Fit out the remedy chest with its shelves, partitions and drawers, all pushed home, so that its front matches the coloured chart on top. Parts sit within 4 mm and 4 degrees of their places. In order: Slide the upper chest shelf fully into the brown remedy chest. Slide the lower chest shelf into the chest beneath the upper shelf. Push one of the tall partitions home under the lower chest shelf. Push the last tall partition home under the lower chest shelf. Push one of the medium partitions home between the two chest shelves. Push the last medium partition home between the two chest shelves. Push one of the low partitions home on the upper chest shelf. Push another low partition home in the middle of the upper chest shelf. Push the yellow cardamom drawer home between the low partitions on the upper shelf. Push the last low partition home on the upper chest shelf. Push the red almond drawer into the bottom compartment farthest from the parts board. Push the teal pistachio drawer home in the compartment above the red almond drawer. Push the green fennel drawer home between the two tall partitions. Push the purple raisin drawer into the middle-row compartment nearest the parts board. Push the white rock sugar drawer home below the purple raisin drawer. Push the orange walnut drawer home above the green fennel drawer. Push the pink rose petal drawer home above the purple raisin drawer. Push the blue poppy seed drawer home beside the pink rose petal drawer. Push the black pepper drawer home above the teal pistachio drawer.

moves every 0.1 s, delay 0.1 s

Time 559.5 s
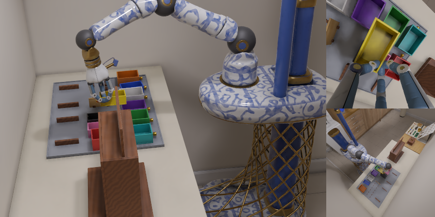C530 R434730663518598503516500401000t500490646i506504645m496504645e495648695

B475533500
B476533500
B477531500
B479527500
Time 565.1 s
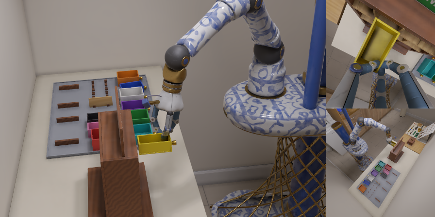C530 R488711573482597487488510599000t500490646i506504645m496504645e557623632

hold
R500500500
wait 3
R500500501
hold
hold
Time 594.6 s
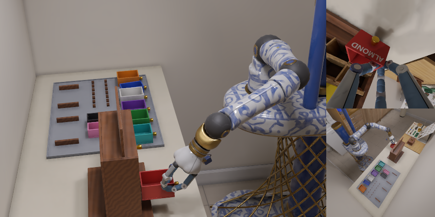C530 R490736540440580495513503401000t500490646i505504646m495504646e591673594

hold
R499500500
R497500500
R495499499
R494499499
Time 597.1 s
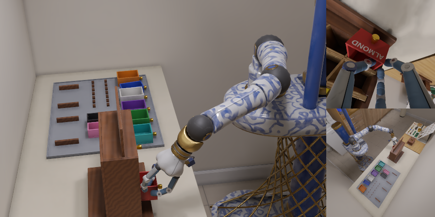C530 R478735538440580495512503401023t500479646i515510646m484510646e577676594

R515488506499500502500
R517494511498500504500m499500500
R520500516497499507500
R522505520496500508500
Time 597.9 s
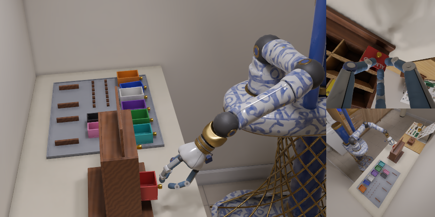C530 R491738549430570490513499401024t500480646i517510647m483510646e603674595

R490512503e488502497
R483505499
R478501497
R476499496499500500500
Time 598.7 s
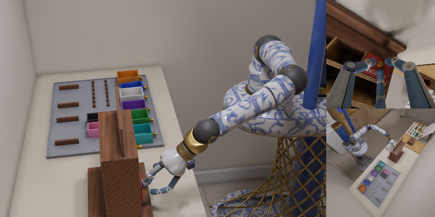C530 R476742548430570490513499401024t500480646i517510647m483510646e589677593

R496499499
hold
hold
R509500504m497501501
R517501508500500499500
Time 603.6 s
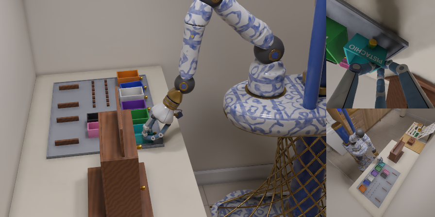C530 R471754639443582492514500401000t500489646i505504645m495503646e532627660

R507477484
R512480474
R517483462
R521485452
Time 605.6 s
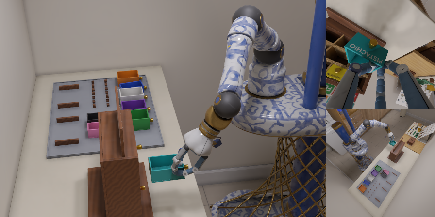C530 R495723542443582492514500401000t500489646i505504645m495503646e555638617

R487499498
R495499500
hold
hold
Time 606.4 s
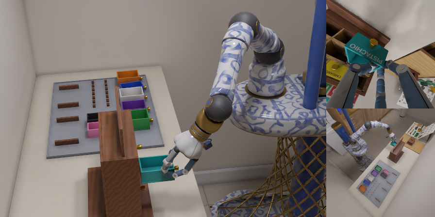C530 R491724541441581494515504401000t500489646i505504645m495503646e553641615

hold
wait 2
R498500500
R496500500
R495500500
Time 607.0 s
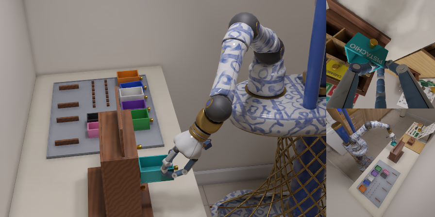C530 R490724541441580495515504401000t500489646i505504645m495503646e553642615

R494500500
R494500500
R495500499
hold
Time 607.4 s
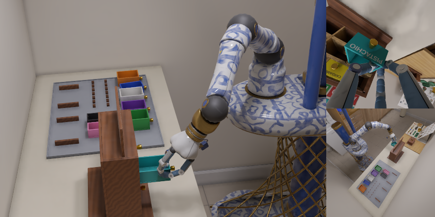C530 R487724541441580495515504401000t500489646i505504645m495503646e552643615

hold
hold
R493499499501500500500
R485499497
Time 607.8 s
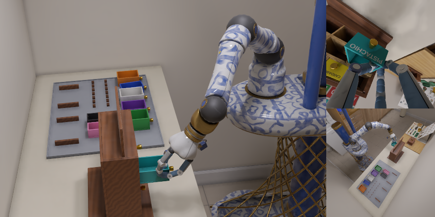C530 R487724541441580495515505401000t500489646i505504645m495503646e552643615

R482499496
R483499497t500516491i481488486m519489485
R489500498t500506497i493496496m507496496
R493500499t500499500i501500500m499500500
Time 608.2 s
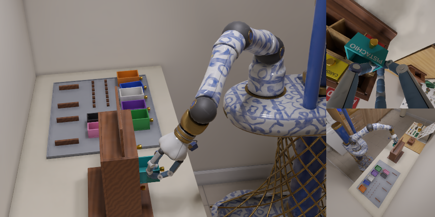C530 R479724540441581496515505401000t500489646i505504645m494503646e548649613

R496499500500500500500t500499500i501500500m499500500
R497500500t500499500i502501500m499501500
Rt500498499m499501499
Rt500495500i506503500m494503500
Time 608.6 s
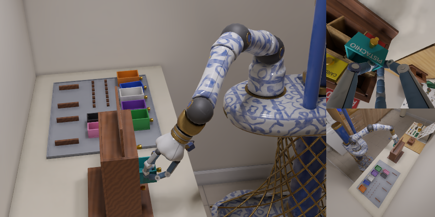C530 R478724540441581496515505401005t500486647i507505646m492505646e547650613

R500499500t500491499i509504500m491505500
R501498500t500494501
R505493500t500498500i506503501
R510487501
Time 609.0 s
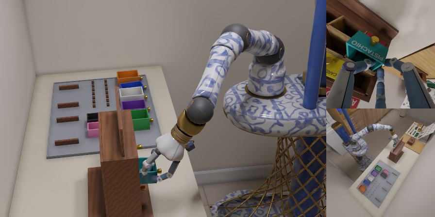C530 R478722539441581496515505401022t500479647i515509646m484509646e547649613

R514488506499500502500
R516492510498500504500m499500500
R520498515497500506500
R521504520496501508500
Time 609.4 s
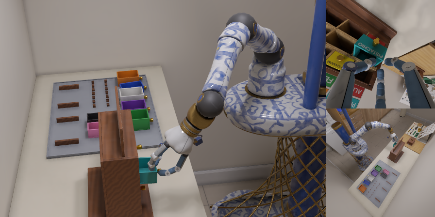C530 R485719543436577493515503401023t500480646i517510646m483510646e554639617

R517509520496501507500
R511513517498501505500
R504516512
R498515507500500500500
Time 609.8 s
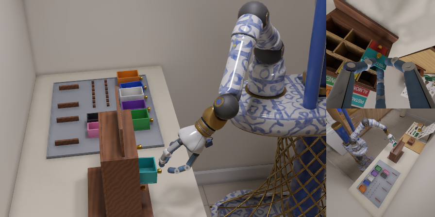C530 R491724550430571491513501401023t500480646i517510646m483510646e561634618

R489509502
R482503498
R479501497
R477500497
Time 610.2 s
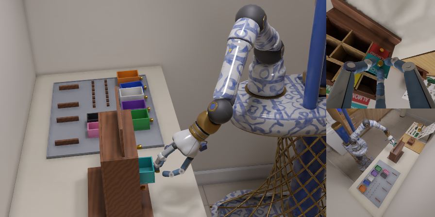C530 R484727550430571491513501401023t500480646i517510646m483510646e557637617

R478499496
R481500496
R486500498
R492499499
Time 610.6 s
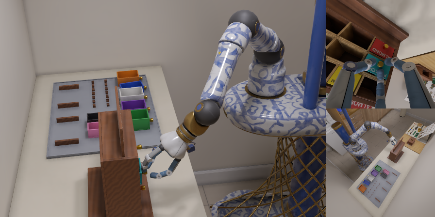C530 R476727549431571491513501401023t500480646i517510646m483510646e552640616

R496499500
hold
hold
Rm499501501
R502500501
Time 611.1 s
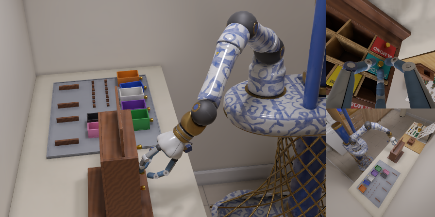C530 R475727549430571491514501401023t500480646i517510646m484509646e552641616

R510500504
R519501509500500499500e506489506
R522503519501500496500e504483512
R519506530502500492500
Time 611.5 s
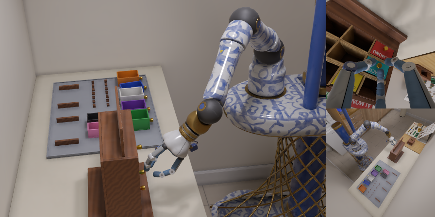C530 R482728553432573491514501401024t500480646i517510646m483510647e554636619

R513509543502501488500
R508511553502501486500
R505513559502500484500
R503513562503500484500
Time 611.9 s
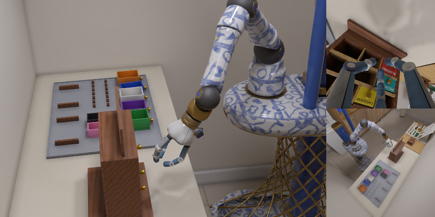C530 R487733575447585493514500401024t500480646i517510646m483510647e551626632

R501512564503500486500
R499512565502500488500
R496511565502500490500
R492510564502500492500
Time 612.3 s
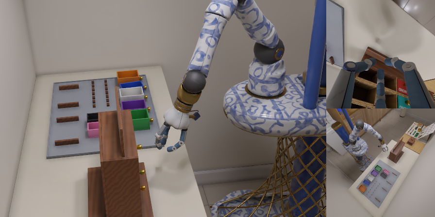C530 R488738600462592494514500401024t500480646i517510646m483510647e547621644

R489509564
R486508563500500499500
R482506562500500503500
R479505560500501505500
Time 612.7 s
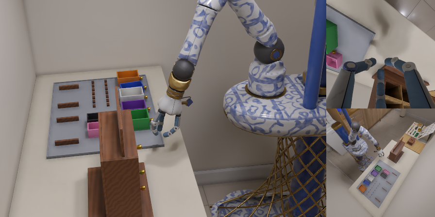C530 R484742628466594495514500401024t500480646i517510646m483510647e544617659

R479503551499500507500
R480501543499500509500
R481500537499500510500e507508463
R478497534499500511500e500512469
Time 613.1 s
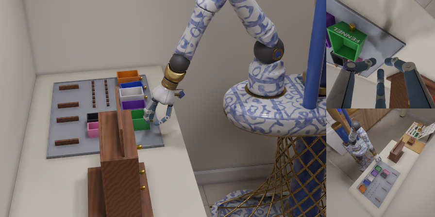C530 R475743652454589493514499401024t500480646i517510646m483510647e545618653

R477497534499501512500
R483501524499501509500
R490505513500500505500
R496505506
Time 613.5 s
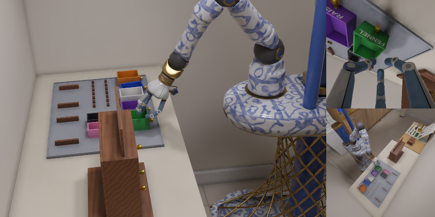C530 R468744663444582492514500401024t500480646i517510646m483510647e541624647

R499502501500500501500
hold
hold
R501506500
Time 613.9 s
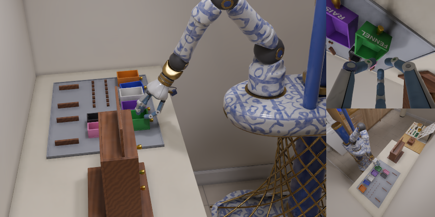C530 R467744663443582492514500401024t500480646i517510646m483510647e541625646

R502512500501501500500
R502514500
R502513500t500502500i498499500m503498500
R501511500t500504500i496498500m505497500
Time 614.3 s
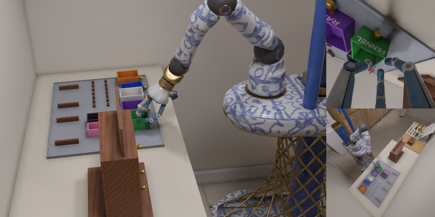C530 R468750663443582493513501401023t500480646i517510647m483510647e538629641

R500509500t500504500
R500505500t500504500i496497500m505497499
R500502500t500504500i496497500m505497499
R500501500t500504500i496497500m505497500
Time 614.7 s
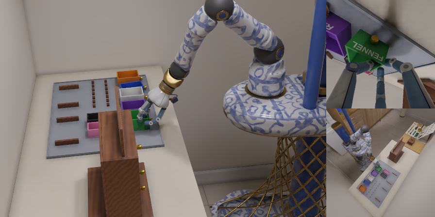C530 R468752663443582493513501401012t500485646i512507647m489506646e536632640

Rt500504500i495498500
Rt500504500i495498500m504498500
Rt500499500i495497500m500499500
R500500500500500499500i495496500
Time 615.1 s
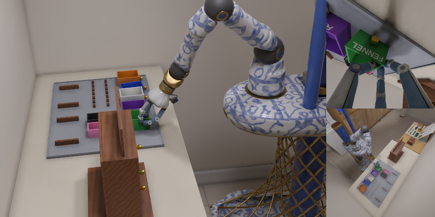C530 R468753663443582493513501401005t500488647i508505647m492505647e536632640

Rt500506497i494496496m507495496
Rt500515493i485490488m518490489
Rt500523488i477486479m526485480
R500498500t500522487i475485478m526485478
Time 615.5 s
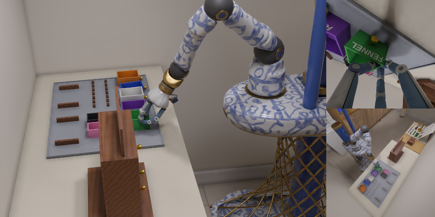C530 R468753663444582493513501401000t500489646i505504646m494504646e536632640

R501490499
R502482495t500521487
R505481486
R508484476
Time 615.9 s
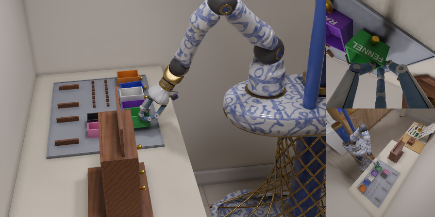C530 R469748662443582493513501401000t500490646i505504646m495504646e539628642

R512490465
R514494456
R516495448
R518495444
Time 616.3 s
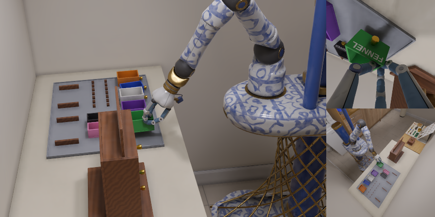C530 R474743641444582493513501401000t500490646i505504646m495504646e552623635

R519495443500500501500
R519495443
R518495442
R518495443
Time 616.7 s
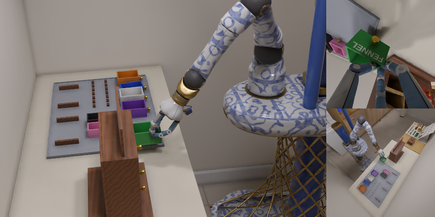C530 R481741619443582493513501401000t500490646i505504646m495504646e563624627

R518495443
R519494442
R519495443
R518495444
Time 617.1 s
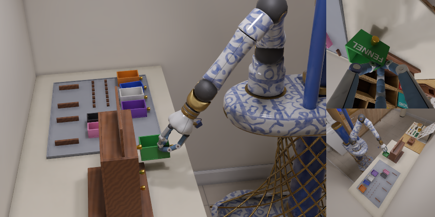C530 R489739590443582493513501401000t500490646i505504646m495504646e576629617

R516495447
R514496452500499500500
R507497461
R499497470
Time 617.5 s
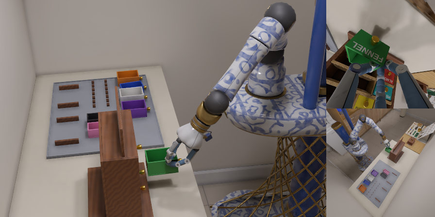C530 R494737568443582493513501401000t500490646i505504646m495504646e580635612

R490498480
R484499489
R488500496
hold
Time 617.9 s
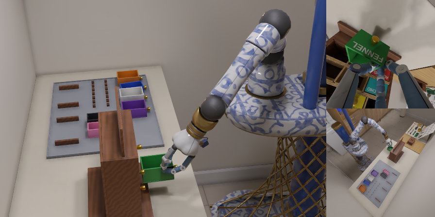C530 R489737563443582493513501401000t500490646i505504646m495504646e575638610

hold
R500499500
hold
R498500500501501502500
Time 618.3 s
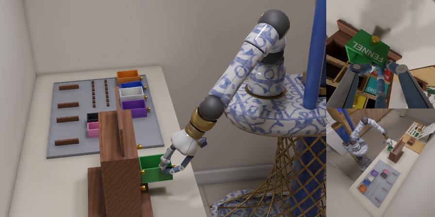C530 R489737562443582493514501401000t500490646i505504646m495504646e575638610

R496500499503501503500
R495500499
R494500500501500501500
R494500500
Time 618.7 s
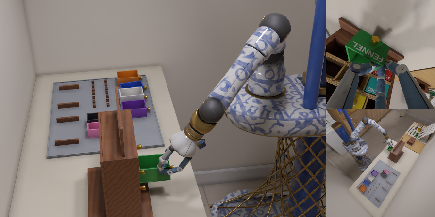C530 R487737562441580496513504401000t500490646i505504646m495504646e575640608

R494500499
R495500499
R495499500
R495499500
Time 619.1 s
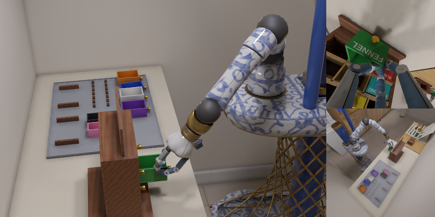C530 R484737562441580496513504401000t500490646i505504646m495504646e573641608

hold
hold
hold
R493500499
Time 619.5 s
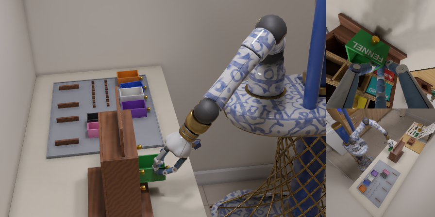C530 R484737562441580496513504401000t500490646i505504646m495504646e573641608

R486500497
R483500497
R485500498t500516491i481488485m520488485
R489500499t500506497i493496496m507496496
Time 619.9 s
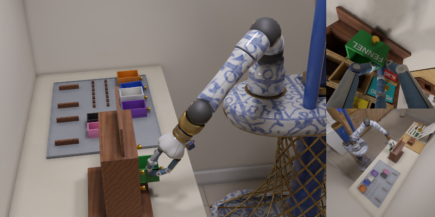C530 R477737561441580496513505401000t500489646i505504646m495504646e567644608

R493500499t500499500i501500500m499500500
R496500499t500499500i501501500m499501500
Rt500498500i501501500m499501500
R498499500t500498499i502501499m499501499
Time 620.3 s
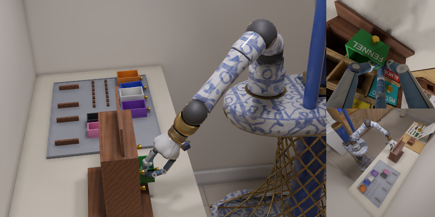C530 R475737561441580496513505401005t500487647i507506646m492505646e566645608

R499499500t500495499i506503499m494503499
Rt500492500i509504500m491504500
R501499499t500494501
R505493500t500498501i506502501
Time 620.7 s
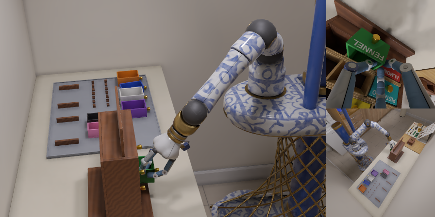C530 R475737560441580496513504401020t500480646i514509646m485508646e565645608

R510487502
R515488506499500502500
R518494511498500504500
R520500516497500507500
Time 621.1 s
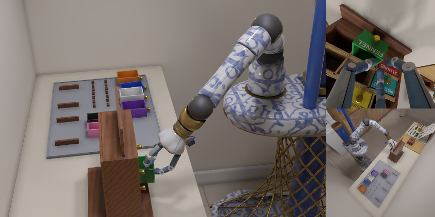C530 R481733563438578494513503401023t500480647i517509647m483509646e573640609

R521505520497500508500
R517511519497500506500
R510515515498501504500
R503518511
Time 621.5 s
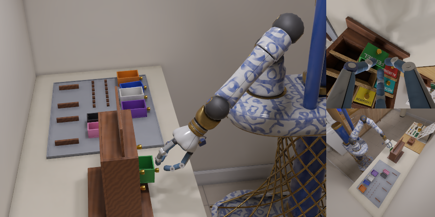C530 R488737570431572491513500401023t500480647i517509647m483509646e587642606

R498517507500500501500
R490512503
R483505499
R478501497
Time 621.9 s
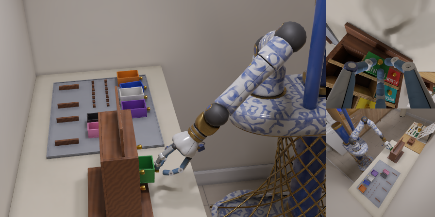C530 R484742572430571491513500401023t500480647i517509647m483509646e585646603

R477500496
R478500496
R480500497
R485499498
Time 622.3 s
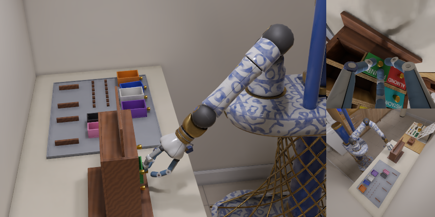C530 R474742570430571491513500401023t500480647i517509647m483509646e576648603

R491499499
R496500500
R499500500
Rm499501501
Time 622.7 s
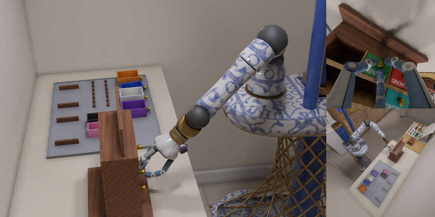C530 R472742570430571491513500401022t500480647i517509647m484509646e573648604

hold
R502500501m498501501
R510500504
R518499509500500499500
R517499519500500497500m500500499
R510500531501500495500m501500500
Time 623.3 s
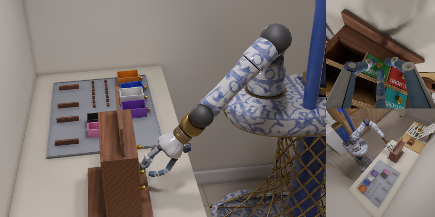C530 R477742573431572491513500401023t500480647i517509647m482510647e578644605

R501501542502500493500
R494501551502501492500
R489500558501500491500
R488500561501500491500
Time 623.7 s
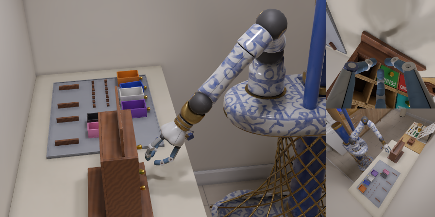C530 R478743593439579492513500401023t500480647i517509647m483510647e567633616

R489500563501500492500
R489501563502500493500
R489501563501500495500
R489501564501500496500
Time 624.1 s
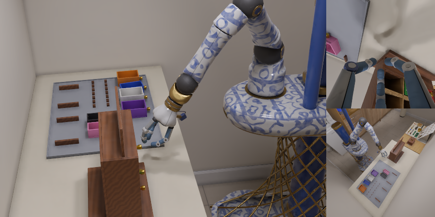C530 R474743621448585493513500401023t500480647i517509647m483510647e552624635

R489501564
R489501564
R490501563
R490501564500500501500
